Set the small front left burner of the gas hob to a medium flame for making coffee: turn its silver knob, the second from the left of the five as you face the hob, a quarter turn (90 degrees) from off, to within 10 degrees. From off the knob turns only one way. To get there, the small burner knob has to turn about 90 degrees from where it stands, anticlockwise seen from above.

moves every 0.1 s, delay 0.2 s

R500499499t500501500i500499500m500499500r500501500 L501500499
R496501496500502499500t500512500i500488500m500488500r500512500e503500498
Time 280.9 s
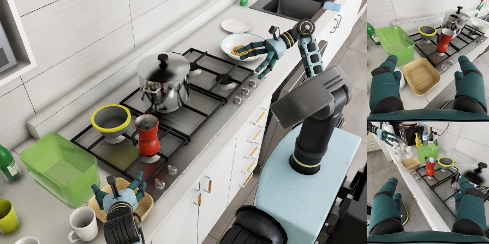C544 R557676509415542469465499594111t519434631i519566631m481566631r481434631e623705474 L450700391480544587596490527112t519566631i519434631m481434631r481566631e492713284

R489503493499504497500e509499496
R476509486498509494500t500511500i500489500m500489500r500511500e511502492
R463516478497514491500t500510499i500490499m500490499r500510499e510505490
R453523470497518489500t500511500i500490500m500490500r500510500e508509488 L500499498
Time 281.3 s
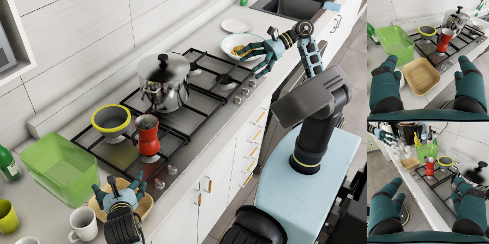C544 R553678507415545473470501595091t519447631i519554632m481554632r481446632e625705473 L450700391480544587596490527112t519566631i519434631m481434631r481566631e492713284

R449529465497520489500t500511500i500489500m500489500r500511500e508509488
R449534461498520489500t500512500i500489500m500489500r500511500e507507490
R450537459498520489500t500512500i500489500m500489500r500511500
R453540457499519490500t500512500i500489500m500489500r500511500
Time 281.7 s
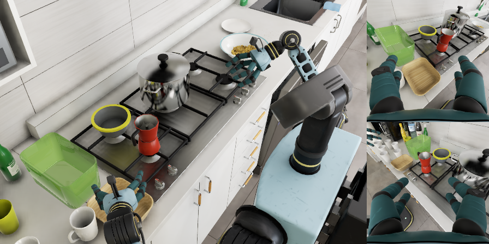C544 R539686499417555487489507599069t519458631i519544631m481544631r481456631e628707469 L450700391480544587596489527112t519566631i519434631m481434631r481566631e492713284

R455541456499519491500t500512500i500489500m500489500r500511500
R457543455500518492500t500512500i500488500m500488500r500512500
R458544454500517493500t500511500i500488500m500488500r500512500e492479519
R461546454501517493500t500506500i500488500m500488500r500512500e480481524
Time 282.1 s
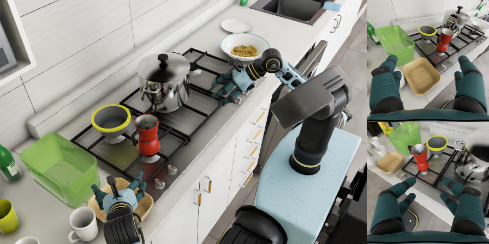C544 R522701485424565505513508599038t519475631i519530632m481530632r481470632e629704470 L450700391480544587596490527112t519566631i519434631m481434631r481566631e492713284

R464548455502516494500t500504500i500494500m500494500r500506500e464499520
R466549455503516495500e450524508
R466549455503515495500t500506499i500493498m500493498r500507498e441544495
R468546455504513496500t500501500i500497500m500497500r500503500e440548484
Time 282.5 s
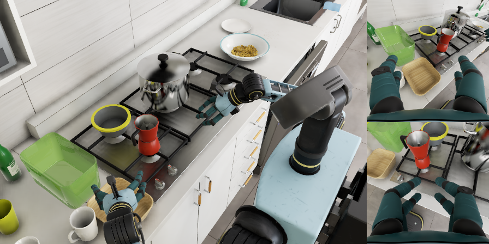C544 R512715474431570517529505596025t519480631i519522632m481522632r481478632e620703477 L450700391480544587596490527112t519566631i519434631m481434631r481566631e492713284

R470542457504511497500i500498500m500498500r500502500
R473538457505509497500e448516496
R475536460505508498500e444478522
R478536464505508498500e437449536
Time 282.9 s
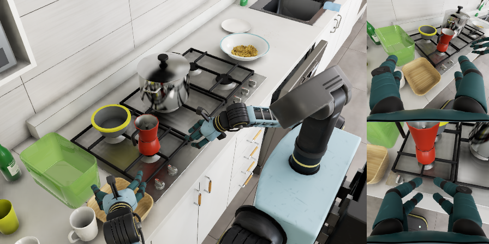C544 R502729461437572529541500591021t519482631i519519631m481519631r481481631e603716472 L450700391480544587596489527112t519566631i519434631m481434631r481566631e492713284

R484534473505507498500e439444532
R490529483504506498500e449455519
R495519491e465470509
R498510496501502499500e480484503
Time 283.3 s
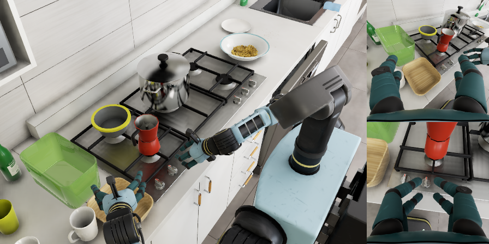C544 R495741450441571538549494587021t519481631i519519631m481519631r481481631e584702481 L450700391480544587596489527112t519566631i519434631m481434631r481566631e492713284

Re490492501
hold
hold
R501500500500500500500
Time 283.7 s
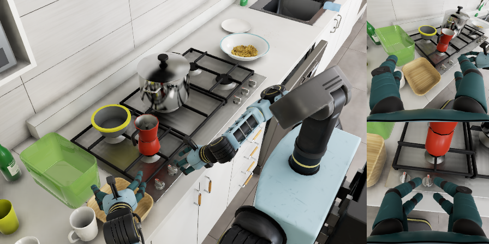C544 R494742449442572539550493586021t519481631i519519631m481519631r481481631e579698482 L450700391480544587596489527112t519566631i519434631m481434631r481566631e492713284

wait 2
R498504502
R492510505e495498500
R485518510e491496499
R479525514e487494499
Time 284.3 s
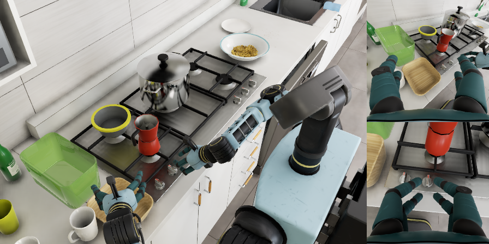C544 R493743450442572539550493586021t519481631i519519631m481519631r481481631e579698482 L450700391480544587596489527112t519566631i519434631m481434631r481566631e492713284

R478527516e486494498
R479526515e487496497
R483521512e489497497
R488516509t500502500i500498500m500498500r500502500e491499497
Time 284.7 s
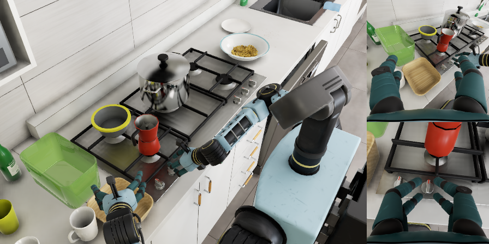C544 R486752455442572540550493586021t519481631i519519631m481519631r481481631e575697482 L450700391480544587596489527112t519566631i519434631m481434631r481566631e492713284

R493511506t500505500i500495500m500495500r500505500e494499498
R496506504t500505500i500494500m500494500r500506500
R498503503t500505500i500494500m500494500r500506500
Rt500506500i500494500m500494500r500506500
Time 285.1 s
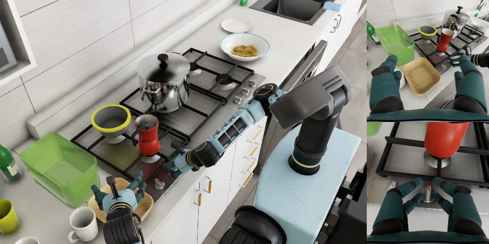C544 R483756457442572539550493586014t519485631i519515631m481515631r481485631e573696481 L450700391480544587596489527112t519566631i519434631m481434631r481566631e492713284

Rt500505500i500494500m500494500r500506500
R501500500t500506500i500494500m500497500r500501500
Rt500506500i500494500m500500499
Rt500501499i500498499m500496498r500504498
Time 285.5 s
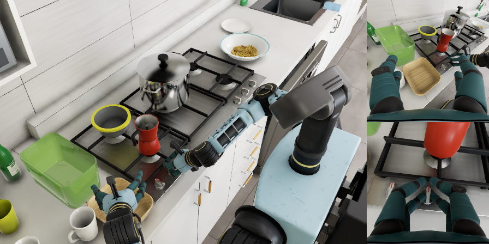C544 R483756457442572539550493586000t519492631i519508631m481512632r481488632e572696481 L450700391480544587596489527112t519566631i519434631m481434631r481566631e492713284

Rt500506496i500490494m500486494r500514494
Ri500490494r500515494
Rt500514493i500479488m500475487r500526487
R502499500t500507497i500489495m500484493r500516493
Rt500499500i500499499m500494498r500506498
hold
Ri500499499
Ri500499499
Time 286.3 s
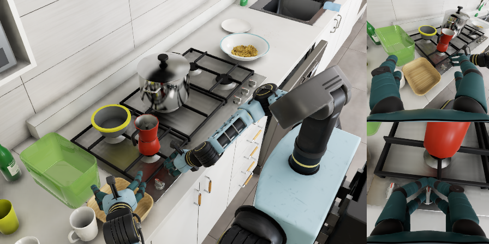C544 R483756457442572539550493586000t519492630i519506630m481511631r481489632e573696481 L450700391480544587596489527112t519566631i519434631m481434631r481566631e492713284

hold
Rt500505498i500492496m500487494r500514494
Rt500514493i500480488m500475486r500526486
R501500500500496499500t500520488i500471480m500465477r500535477
R501499500501491498500t500513493i500480488m500474485r500527485
R501499499501485497500t500506497i500490495m500483492r500518492
R501499499502480496500t500499501i500499500m500493498r500508497
R501499499503477496500t500497501i500502501m500494498r500506498
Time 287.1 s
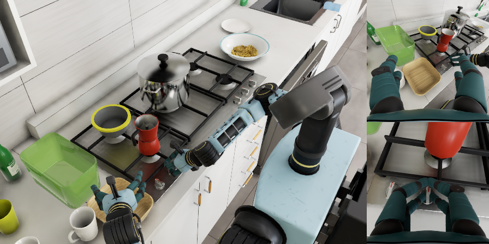C544 R483756457441572535543492590000t519494629i519505629m481510631r481490632e574695482 L450700391480544587596489527112t519566631i519434631m481434631r481566631e492713284

R501499499503475496500i500502500
R501500499503475496500r500507497
R501500499503475496500t500505498i500493496m500487494r500514494
R501500499503475496500t500513493i500480489m500474486r500526486
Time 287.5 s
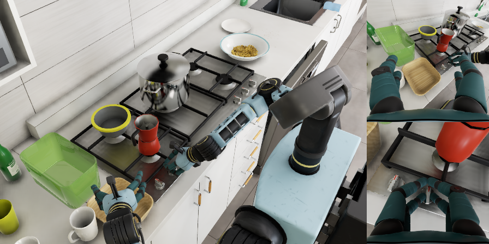C544 R482756456437574524522488597000t519492630i519507630m481511632r481489632e577691485 L450700391480544587596489527112t519566631i519434631m481434631r481566631e492713284

R501499499504475497500t500520488i500472481m500465477r500535477
R502499499504475497500t500515491i500478486m500469481r500530481
R502499499505475497500t500508495i500487492m500478488r500522488e500479505
R502500499505475497500t500501499i500497498m500487494r500512494
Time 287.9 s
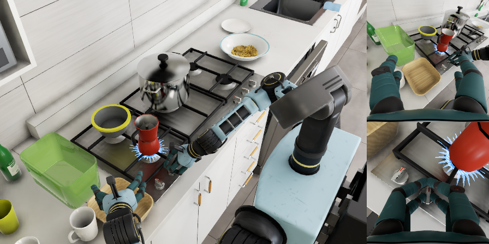C544 R482757456436576508492483598000t519494629i519504628m481510632r481490631e580686487 L450700391480544587596489527112t519566631i519434631m481434631r481566631e492713284

R502500499505475498500t500497501i500503501m500494497r500505498
R502500499505475498500t500497501i500504501
R502500499505475498500
R502500499505475499500t500504499i500494498m500485494r500512495
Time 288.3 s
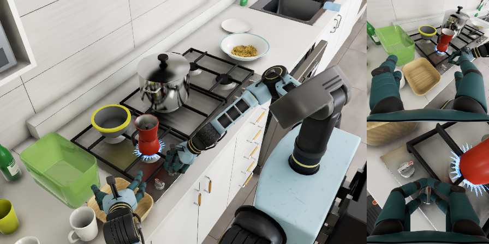C544 R483757455437578496468479592000t519492629i519506628m481512632r481490631e579680488 L450700391480544587596489527112t519566631i519434631m481434631r481566631e492713284

R502500499505475499500t500513494i500481490m500473486r500524487
R502500500506475500500t500520488i500472481m500463476r500533478e488478498
R502499500506476500500t500515492i500478486m500467481r500528483e491486498
R502499500506476500500t500508496i500488493m500476488r500520490e496496499
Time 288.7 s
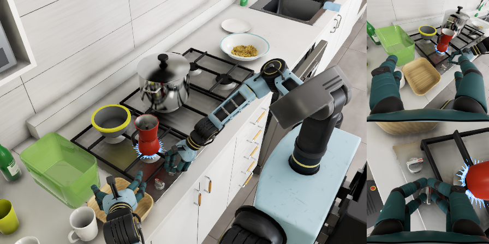C544 R483757454442579482441475577000t519494628i519504628m481512632r481492630e576673488 L450700391480544587596489527112t519566631i519434631m481434631r481566631e492713284

R502499500506476501500t500501500i500497499m500486494r500511496
R503499500505476502500t500497502i500504502m500492497r500504499
R503499500505477502500t500497501i500504501
R502499500504480502500r500505498
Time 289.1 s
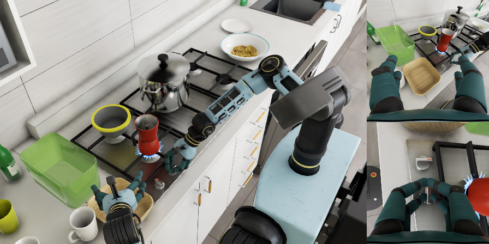C544 R484757454447581474426471561000t519493629i519505628m481512632r481491631e575672488 L450700391480544587596489527112t519566631i519434631m481434631r481566631e492713284

R502500499503485501500t500504498i500494497m500485493r500512495
R501500499t500513493i500481489m500473485r500524486
Rt500520489i500472481m500464476r500533478
Rt500515492i500479486m500468480r500529482
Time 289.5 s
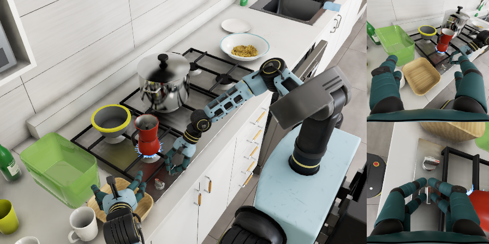C544 R484757454452581466416468543000t519492629i519506628m481512632r481490631e576675488 L450700391480544587596489527112t519566631i519434631m481434631r481566631e492713284

R501499500500499501500t500508497i500488494m500476488r500520490
Rt500501500i500497499m500486494r500511495
Rt500496502i500504502m500492497r500505499
Rm500492497
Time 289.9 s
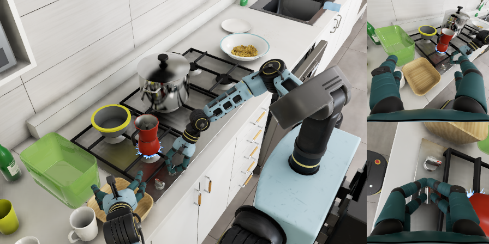C544 R484757454453581465415468541000t519493628i519504627m481512632r481491631e576676488 L450700391480544587596489527112t519566631i519434631m481434631r481566631e492713284

Ri500503501
Rt500505498i500493497m500484493r500514494
Rt500514493i500480489m500472485r500525486
Rt500520488i500472481m500464476r500533478
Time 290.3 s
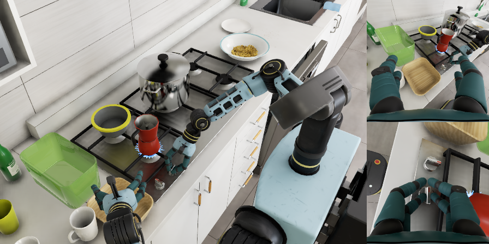C544 R485757454453581465415468541000t519491630i519507629m481512632r481490631e576676488 L450700391480544587596489527112t519566631i519434631m481434631r481566631e492713284

Rt500516491i500478485m500466479r500531481
R500499499499505500500t500509495i500487492m500475486r500522488
R500499499498511499500t500502499i500496498m500484493r500513494
R499499500497516499500t500496502i500505502m500493497r500505499
R499499500497517499500
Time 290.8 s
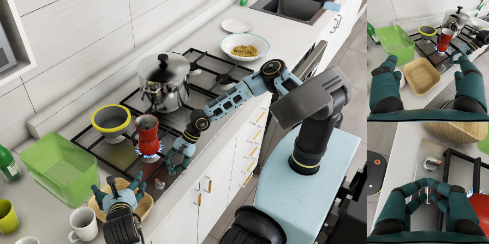C544 R484757454452581467416469545000t519493628i519504628m481512632r481491631e576675488 L450700391480544587596489527112t519566631i519434631m481434631r481566631e492713284

R500499500498513500500r500505498
Rt500506497i500492496m500483492r500515493
R500500499499503500500t500515492i500479488m500471484r500527485
Rt500520488i500472481m500464476r500533478
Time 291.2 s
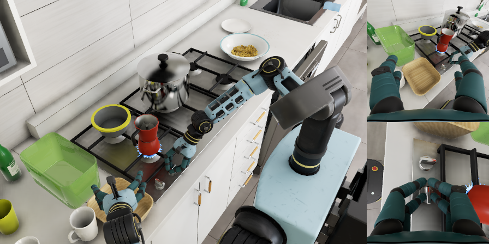C544 R484757454448581472424470557001t519490630i519508629m481512632r481490631e575672488 L450700391480544587596489527112t519566631i519434631m481434631r481566631e492713284

Rt500513493i500481488m500470482r500528484
Rt500507497i500490495m500478489r500519491
Rt500500501i500500499m500488495r500509497
Rt500496502i500505502m500493497r500505499
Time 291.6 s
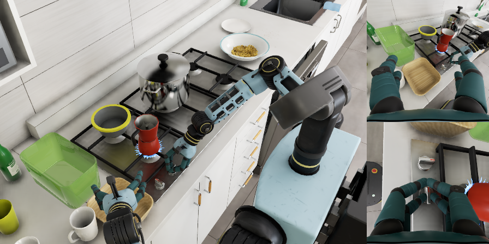C544 R484757454448580472424471559000t519493628i519504627m481512632r481491631e575672488 L450700391480544587596489527112t519566631i519434631m481434631r481566631e492713284

Rr500505498
Rm500492497
R501500500t500509496i500488494m500479490r500518491
Rt500518490i500476485m500467480r500529482
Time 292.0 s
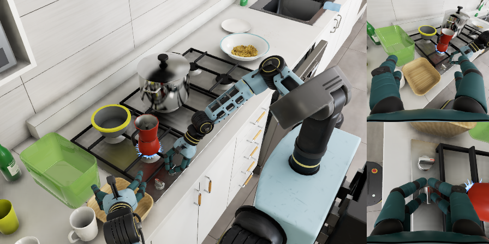C544 R484757454448580472424471559002t519490630i519508629m481513632r481490631e575672488 L450700391480544587596489527112t519566631i519434631m481434631r481566631e492713284

Rt500520488i500472481m500464476r500533478
Rt500513492i500480487m500469481r500528483
Rt500506497i500489494m500478488r500520490
Rt500500501i500499499m500487494r500510496
Rt500496502i500504502m500493497r500505499
Ri500504502
Rm500492497
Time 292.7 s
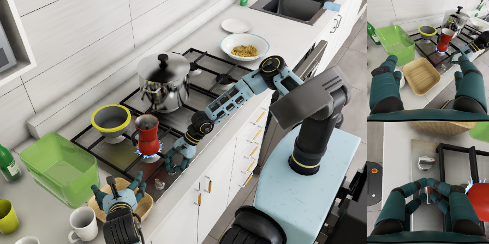C544 R484757454448580472424471559000t519492629i519505627m481512632r481491631e575672488 L450700391480544587596489527112t519566631i519434631m481434631r481566631e492713284

Rt500503498i500496498m500486494r500511495
Rt500513493i500482490m500474486r500523487
Rt500520489i500472481m500464476r500533478
Rt500517491i500476484m500465478r500531480
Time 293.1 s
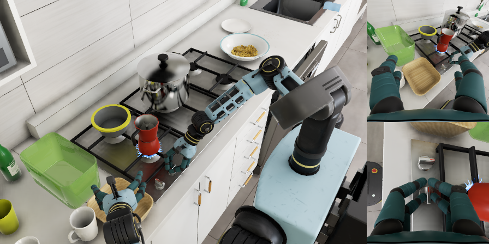C544 R484757454448580472424471559000t519493628i519505628m481512632r481491631e575672488 L450700391480544587596489527112t519566631i519434631m481434631r481566631e492713284

Rt500512494i500483489m500471483r500526485
Rt500505497i500490494m500478488r500519490
Rt500493501i500505500m500493495r500504497
Rt500484503i500518503m500505499r500492500
Rt500483503i500520504m500507499r500489501
Rt500489502i500515503m500508499r500489501
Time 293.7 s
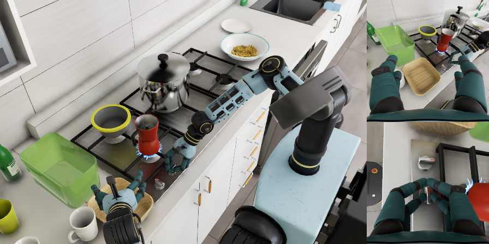C544 R484757454448580472424471559003t519488629i519508627m481513631r481490630e575672488 L450700391480544587596489527112t519566631i519434631m481434631r481566631e492713284

Ri500507502m500505500r500490501
R501500499t500501500i500501500m500502500r500490501
R501499499i500499500
R501497499t500502500i500498500r500491502
